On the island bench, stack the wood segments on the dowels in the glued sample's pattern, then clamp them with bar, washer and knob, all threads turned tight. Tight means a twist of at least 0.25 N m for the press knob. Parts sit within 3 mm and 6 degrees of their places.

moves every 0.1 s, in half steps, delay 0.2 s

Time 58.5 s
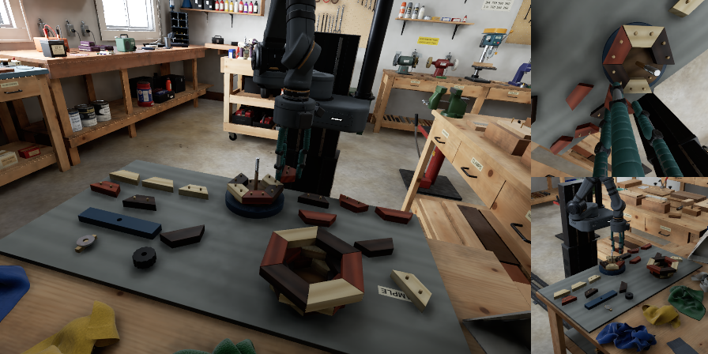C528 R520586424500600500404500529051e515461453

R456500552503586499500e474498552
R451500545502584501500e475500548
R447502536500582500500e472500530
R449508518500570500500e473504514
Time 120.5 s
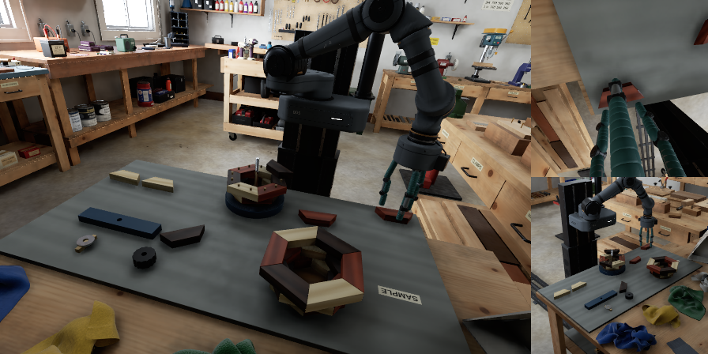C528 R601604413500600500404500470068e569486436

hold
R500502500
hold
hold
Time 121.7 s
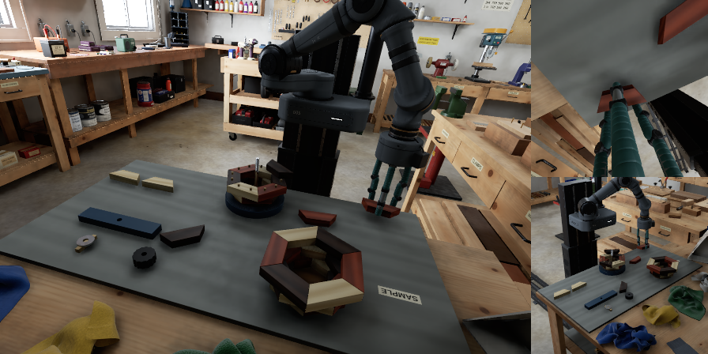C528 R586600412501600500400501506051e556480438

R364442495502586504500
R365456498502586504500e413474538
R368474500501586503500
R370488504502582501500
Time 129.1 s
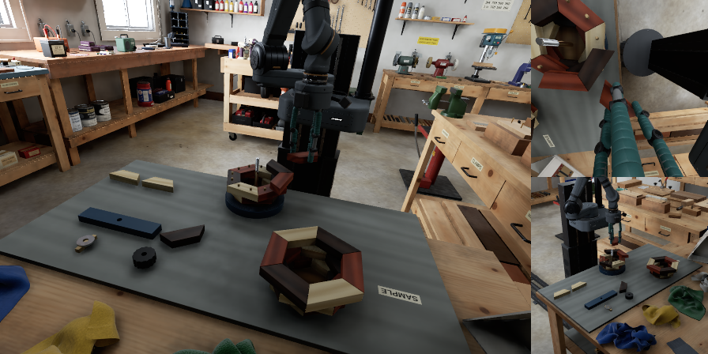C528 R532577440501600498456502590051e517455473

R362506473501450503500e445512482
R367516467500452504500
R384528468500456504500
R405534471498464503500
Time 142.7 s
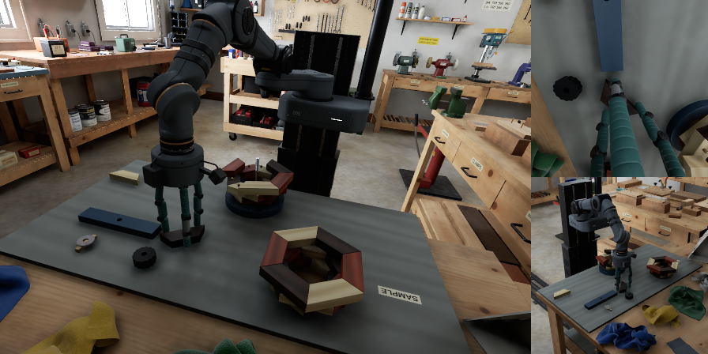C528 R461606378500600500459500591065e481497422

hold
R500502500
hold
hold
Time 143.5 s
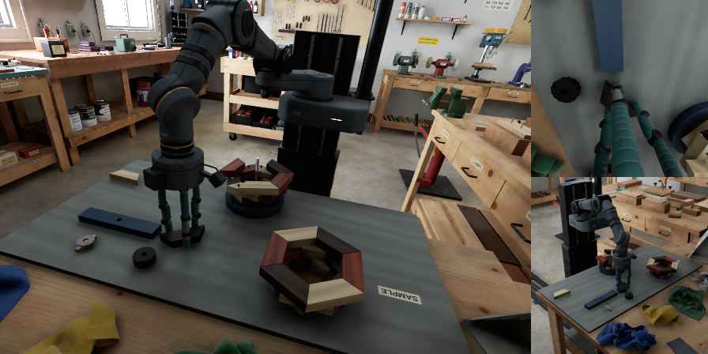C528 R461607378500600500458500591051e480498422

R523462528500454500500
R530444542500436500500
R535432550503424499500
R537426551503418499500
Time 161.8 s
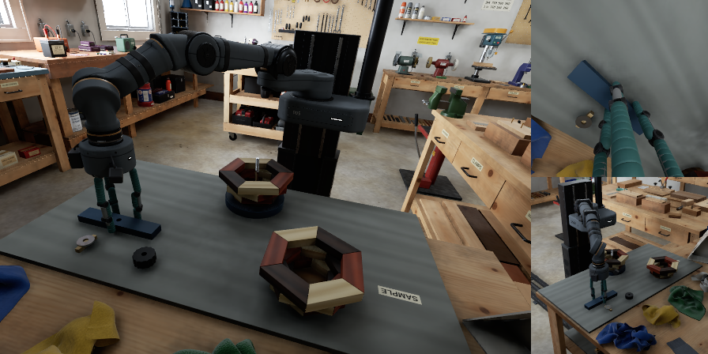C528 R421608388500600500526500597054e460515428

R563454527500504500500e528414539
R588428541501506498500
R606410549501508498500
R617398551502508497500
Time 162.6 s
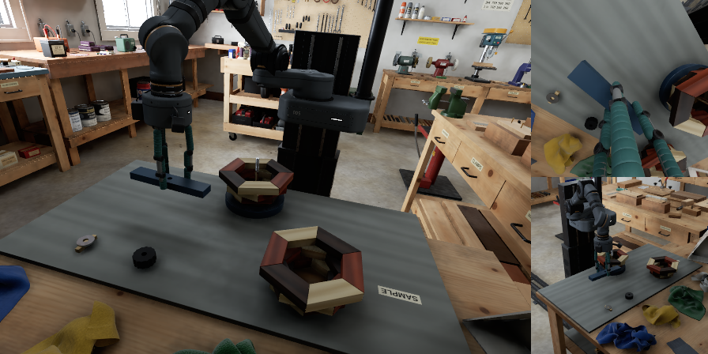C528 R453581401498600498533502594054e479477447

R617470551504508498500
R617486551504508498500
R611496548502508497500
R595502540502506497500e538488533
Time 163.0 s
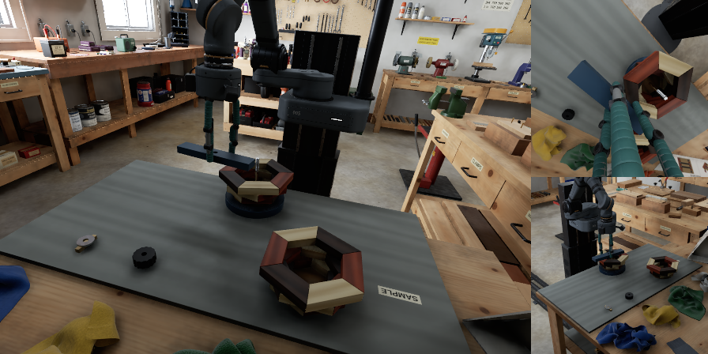C528 R478569413499600499538502592054e494462461

R574504532502506497500
R547508520
R522510507
R507508500
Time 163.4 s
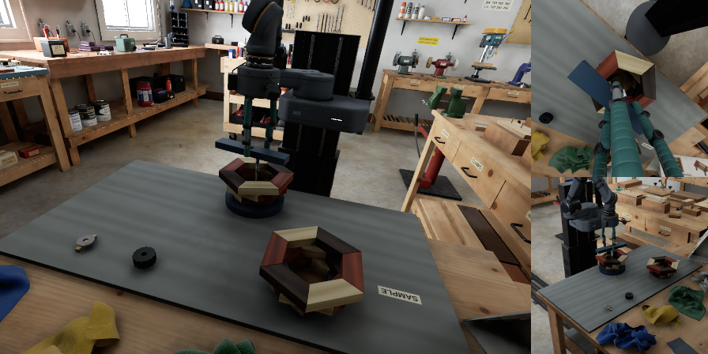C528 R499569422499600500543501590054e503458469

hold
hold
R500498500
hold
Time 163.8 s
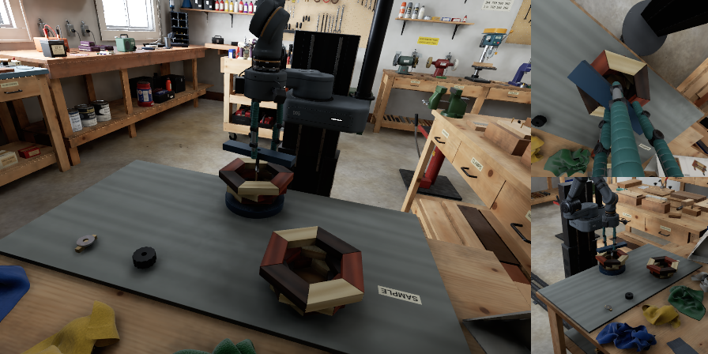C528 R502571423500600500544500590054e504458469

hold
R499504502
R501508503
R502508501
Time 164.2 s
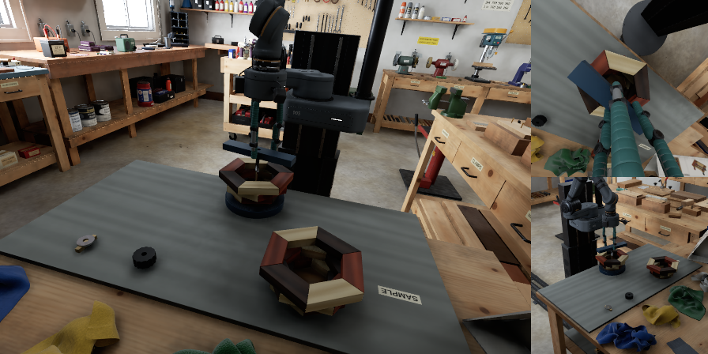C528 R502571423500600500544500590054e504458469

R500506500
R500510500
R500512500
hold
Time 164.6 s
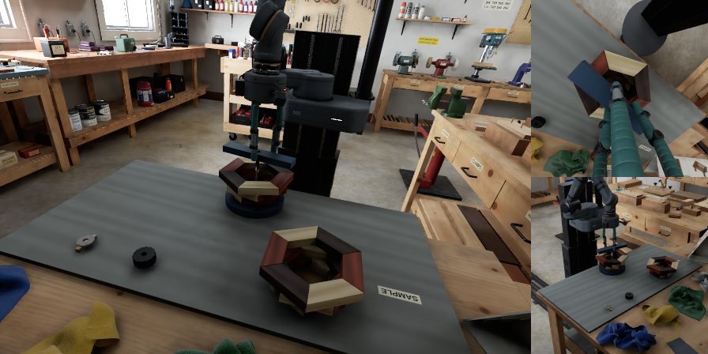C528 R502573423500600500544500590054e504459468

hold
hold
R500502500
R500504500
R500512500
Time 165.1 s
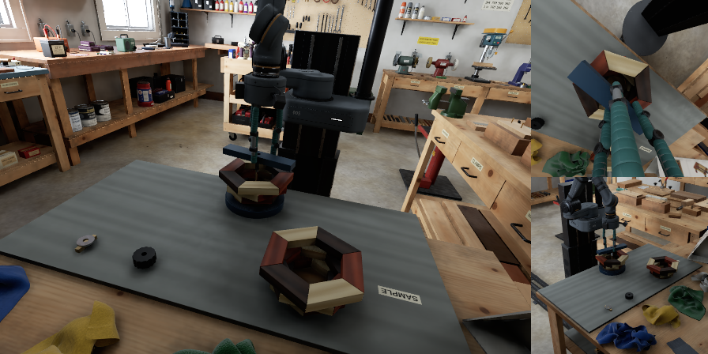C528 R502574423500600500544500590054e504459467

R500518500
R500524500
R500528500
R500526500
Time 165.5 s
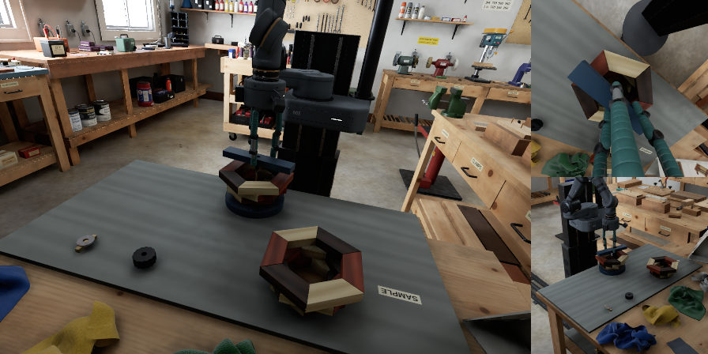C528 R502577423500600500543500590054e504461465

R500522500
R500514500
hold
R500502500
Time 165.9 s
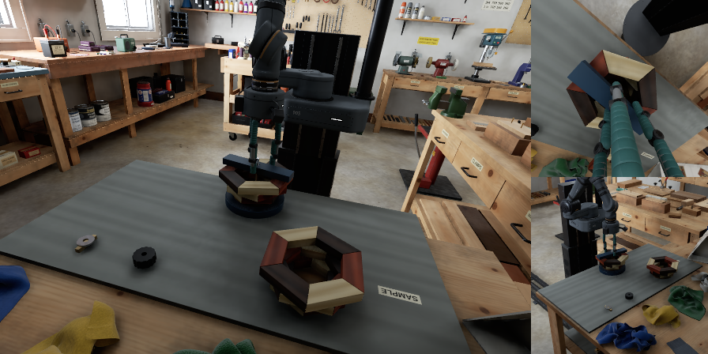C528 R502582423500600500544500590054e504463462

hold
hold
hold
R500500500500500500513
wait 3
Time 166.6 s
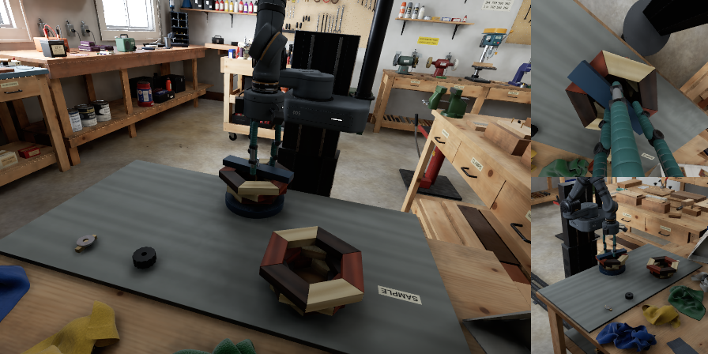C528 R502583423500600500544500590055e504463462

hold
hold
R500492500
R499484502500498500500
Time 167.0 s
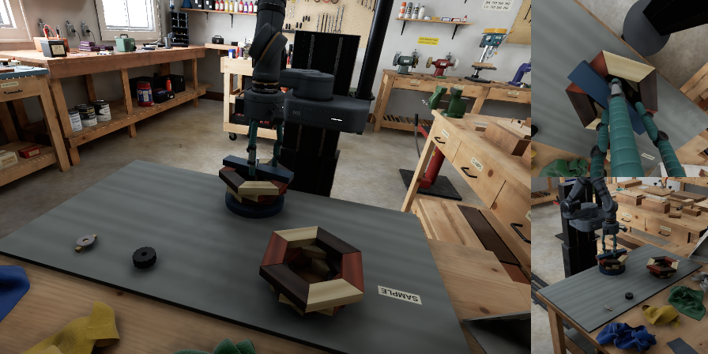C528 R502583423500600500544500590067e504463462

R490470508499494502500
R475460517499486502500
R442468518498472503500
R412484509497460505488
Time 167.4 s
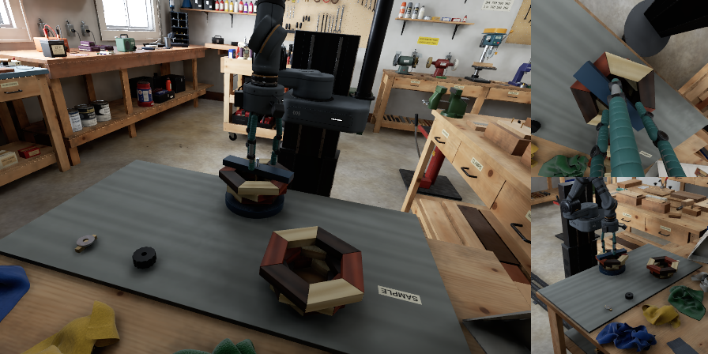C528 R501578424500600499540501591067e504461465

R388494482497450508500
R381500457496444510500
R381502438495440511500
R385502428497440512500
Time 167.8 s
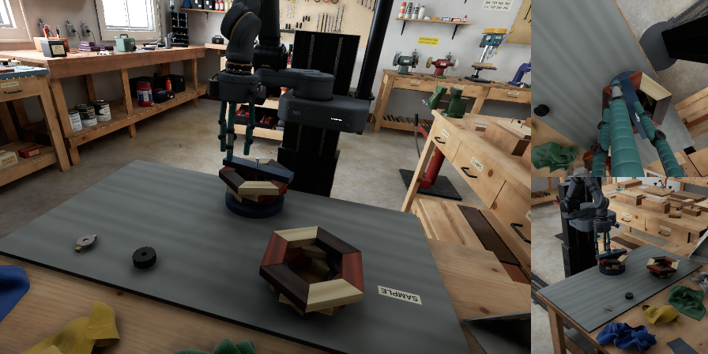C528 R481574424497600496509504599056e497460469

R389502421498442515500
R390508415498442515500
R393522410498440515500
R394538408497440517500e446572436
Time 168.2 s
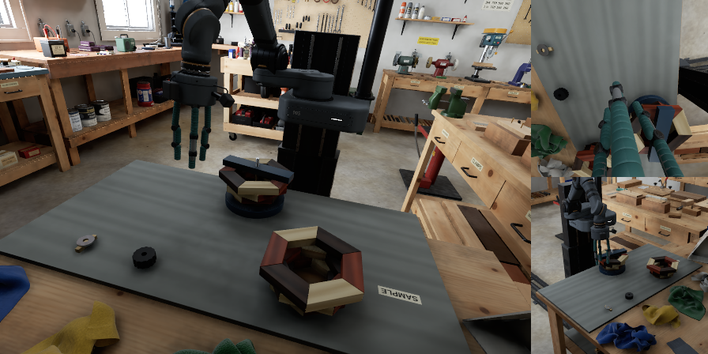C528 R456575408492599492465505594055e485466460

R398556406498442518500e448588432
R399568404498442518500
R400574403500442519500
R404572405500444519500
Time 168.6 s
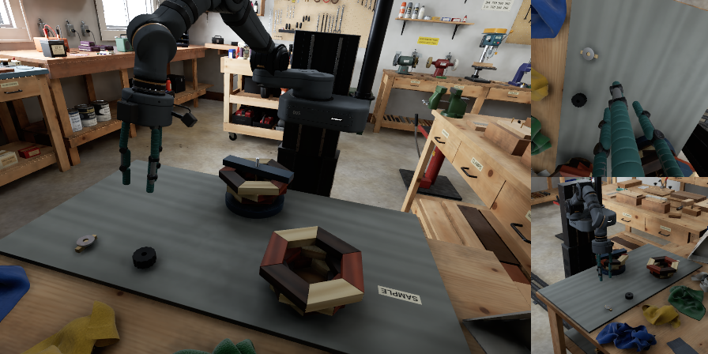C528 R433584389487598487428500569055e473482445

R420560417500452519500
R436544432499462516500
R460524454498476511500
R480512476497488508500
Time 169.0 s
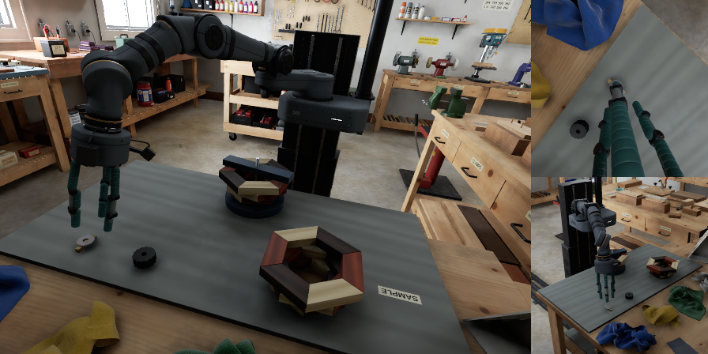C528 R414599371482597482408490537055e464506429

R491504488
R496502495499498502500
R500500496
hold
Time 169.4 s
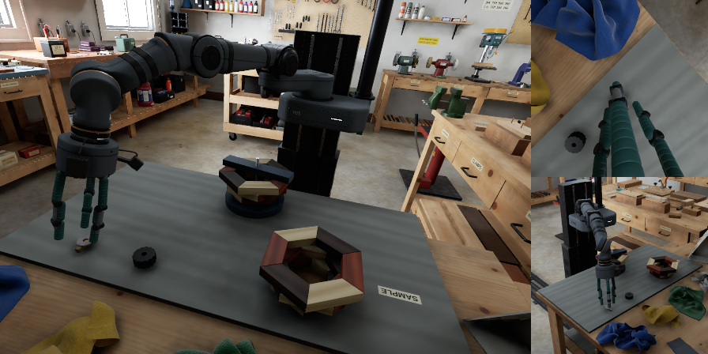C528 R410601367480596480405486529055e463516425

hold
R499500502
hold
R498506499
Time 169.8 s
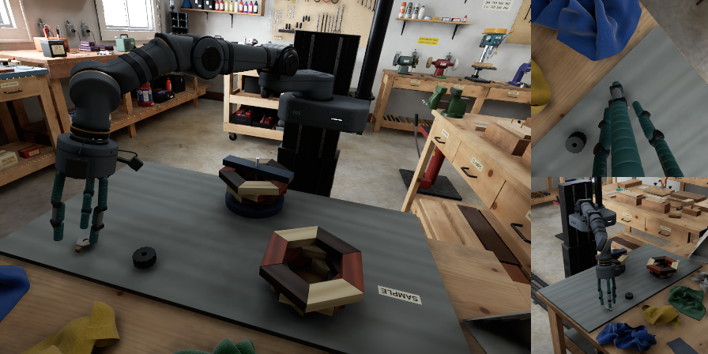C528 R410601366480596480405486528055e463517424

R498510499
R498514496
R496516495499500502476
R498516496
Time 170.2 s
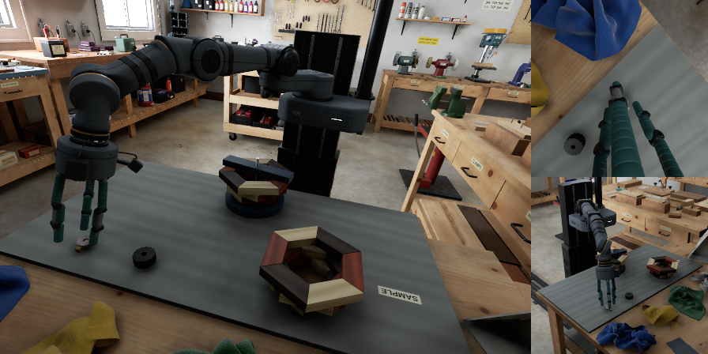C528 R410602366480596480405486528055e463518424

R497512498500500500500
hold
hold
hold
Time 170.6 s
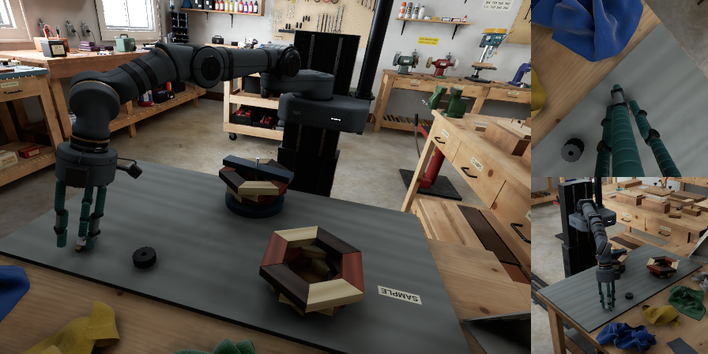C528 R409605366480596480405486529041e463522423

hold
hold
hold
R503498502
R512496507
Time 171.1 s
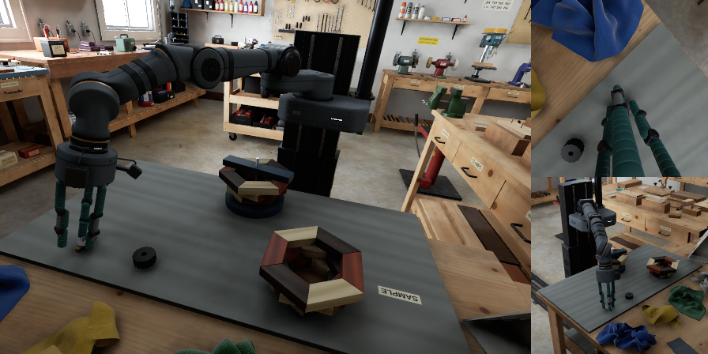C528 R409605366480596480405486528040e463522423

R533486518
R551478532
R576462548e527408552
R600448560
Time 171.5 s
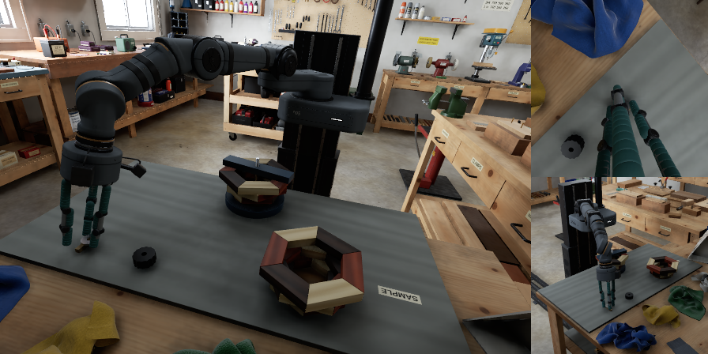C528 R412604367479596480405486529040e464515426

R614434566
R618424568
R618422568
R615424569
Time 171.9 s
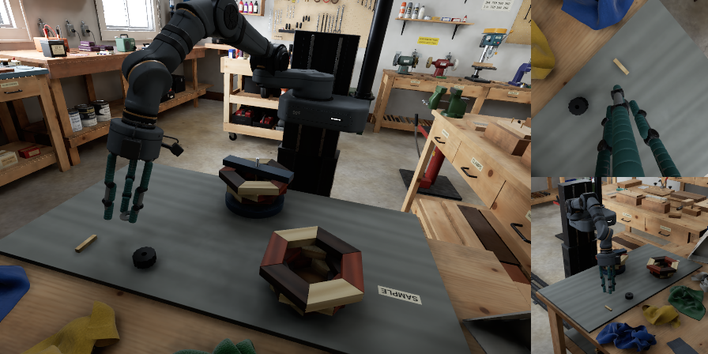C528 R431593379478595478405485529040e473492439

R613430568
R614440566
R614456566e562450567
R613472568e560460563
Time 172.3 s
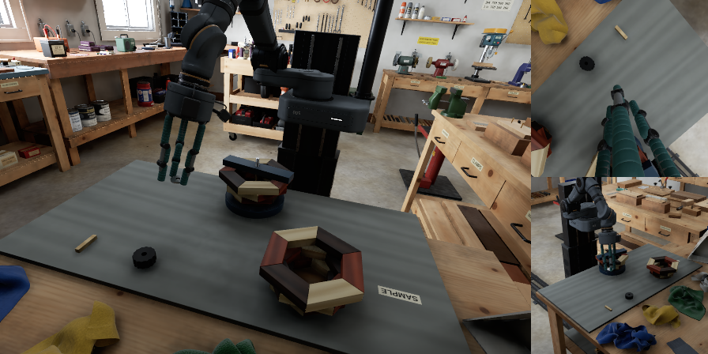C528 R456576394479595478405485529040e488471456

R611486567e556472554
R611494564
R598502559
R579510547
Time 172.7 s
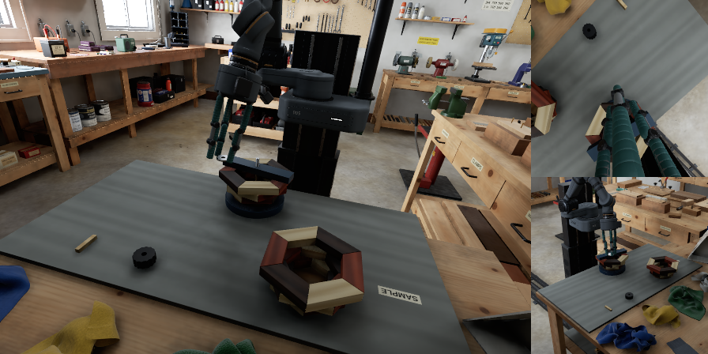C528 R480569408479595479405485529040e502462471

R552512530
R528510515
R511508505
hold
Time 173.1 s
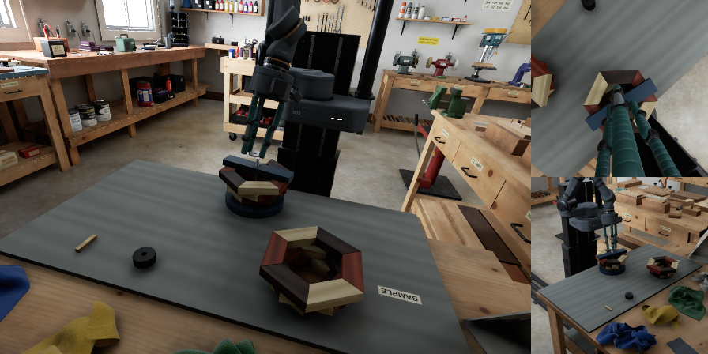C528 R498570419479595479405485529040e510459478

R500500500501500498500
R500500500
hold
hold
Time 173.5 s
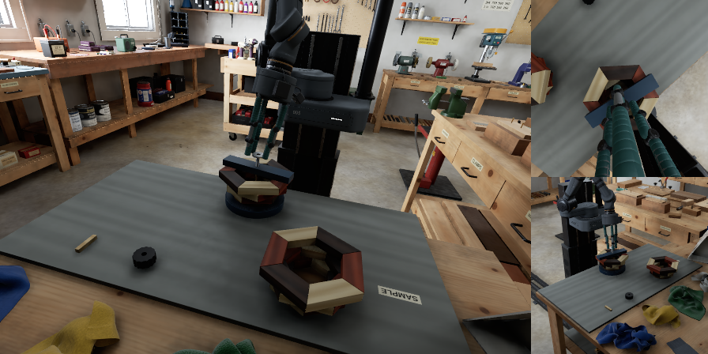C528 R499571419480596480405486529040e511459478

R500504500
R500506500
R499508502
R500508500e498500492
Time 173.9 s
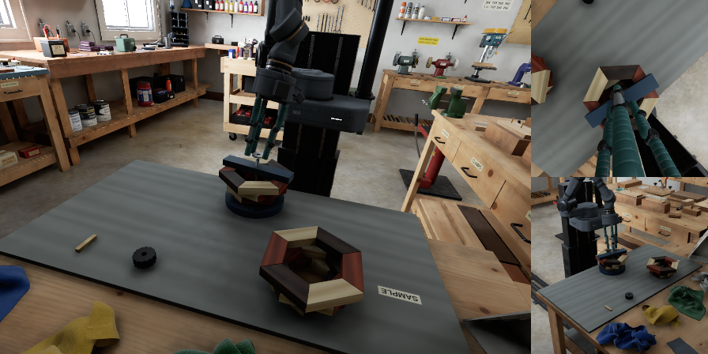C528 R499571419480596480405486529040e511459477

R500510500e497500489
R498512499
hold
hold
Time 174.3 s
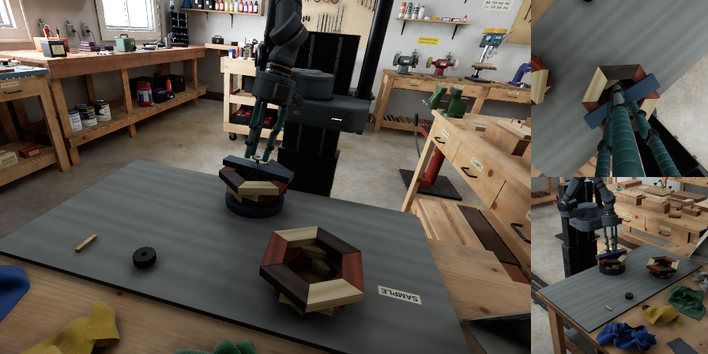C528 R499573419480596480405486529040e511459476

hold
hold
R502502501
R502508501
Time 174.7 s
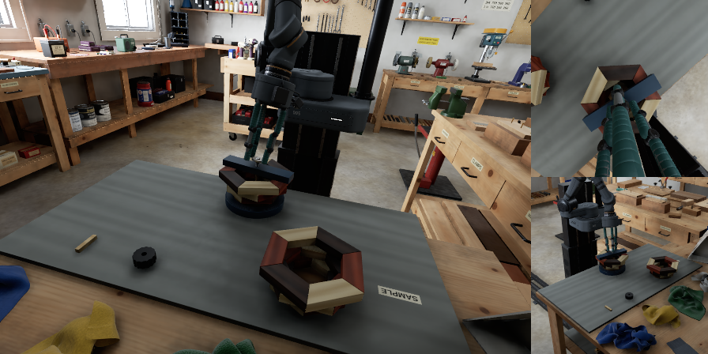C528 R499574419480596480405486529040e510460475

R502514501
R502520501500500500500
R502516501
R502510501
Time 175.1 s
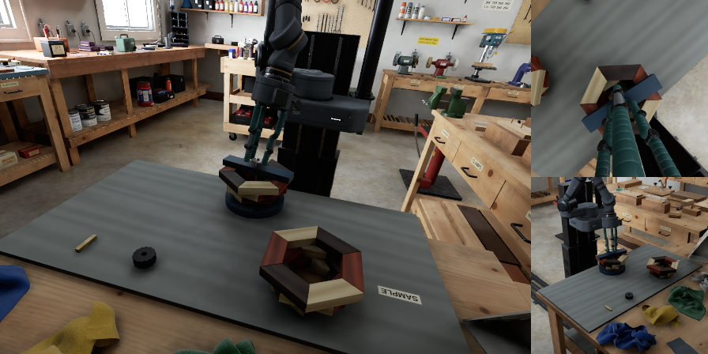C528 R499576419480596480405486529040e511460474

hold
hold
R500502500
R501502498500500500513
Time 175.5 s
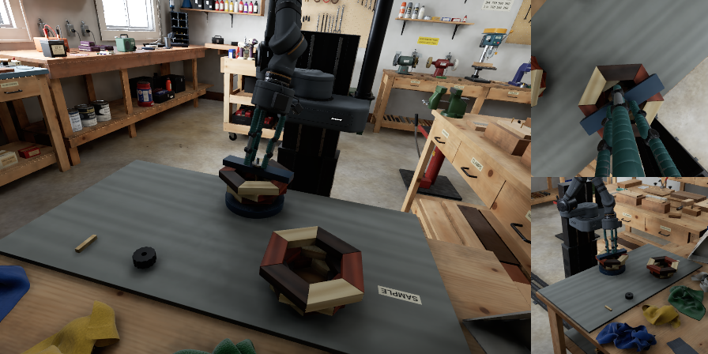C528 R499578419480596480405486529040e511462473

hold
hold
R500502500
hold
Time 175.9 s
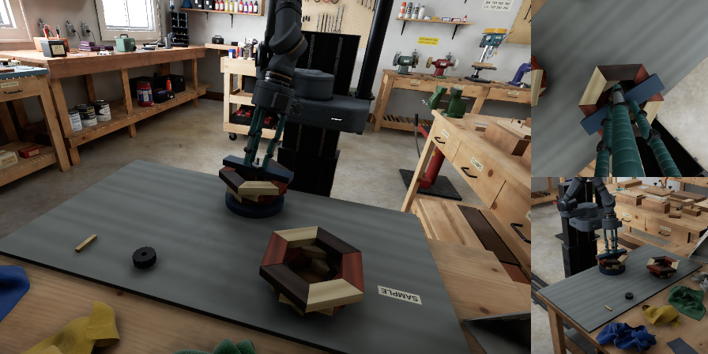C528 R499578419479596480405486529046e511462473

hold
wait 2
R498494496500500500505
R490488489501500498500
R472486466504498498500
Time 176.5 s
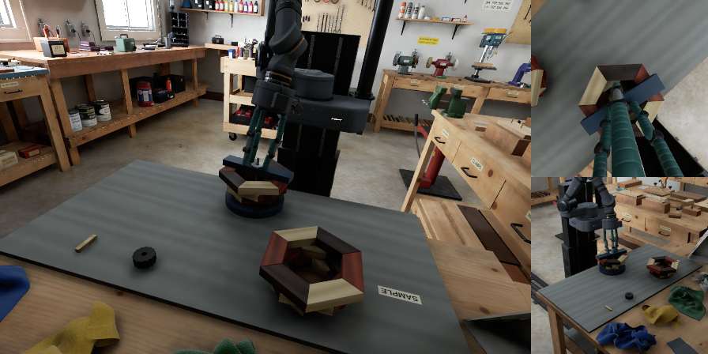C528 R499578419480596480405486529052e511462473

R452490442507494497500
R432500420508492495500
R418510404509492494500
R412524398509492494500
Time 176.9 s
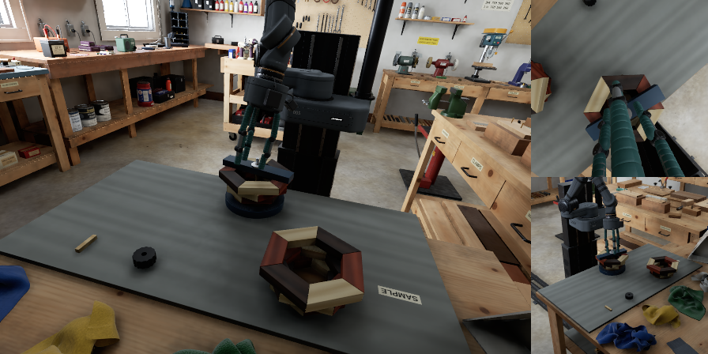C528 R493575412482597482404487526058e506461468

R410540395508490495500
R410554395506490494500
R409564396506492494500
R413566401506492494500e444606401
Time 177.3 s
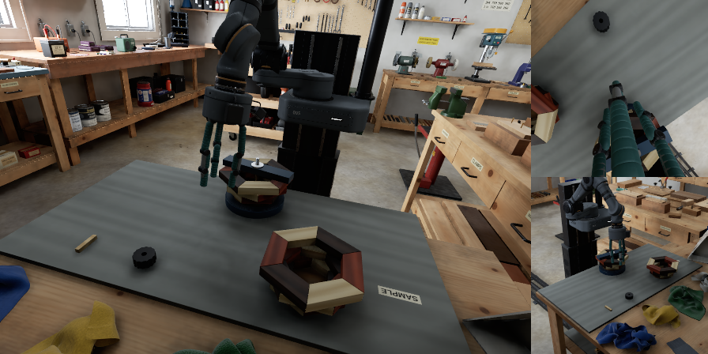C528 R475580391489599489402491519058e494471446

R419562407505492496500e451616408
R431548422504492498500
R443536436503494499500
R455526448502496501500
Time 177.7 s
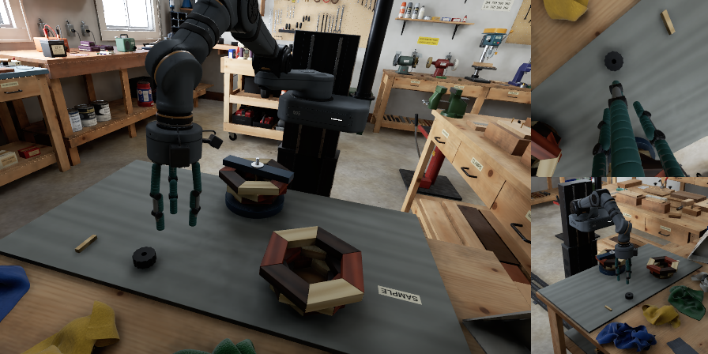C528 R457594369496600494401497513058e481494423

R467518466
R481510481499498502500
hold
hold
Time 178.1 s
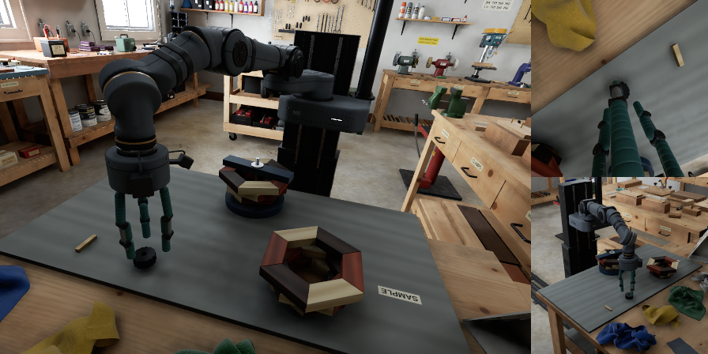C528 R448600358499600497400499509058e479513411

hold
hold
R498508499
R498516499
